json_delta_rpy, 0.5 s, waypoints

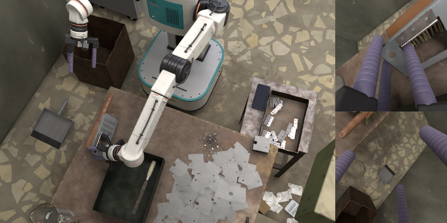R 582 -188 1029, 65 10 -76, 74 14 65, 115. L 854 -8 825, 14 -82 -55, -90 12 -41, 41. Camera 1058 568 2361, -31 -22 -93, -44 90 -7

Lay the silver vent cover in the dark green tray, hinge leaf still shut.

{"right": {"position": {"x": -0.7, "y": -0.1, "z": 0.6}}, "left": {"position": {"x": -39.9, "y": 10.1, "z": 62.8}, "rotation": {"roll": 9.1, "pitch": 1.4, "yaw": -5.3}, "grip": 0.27}}
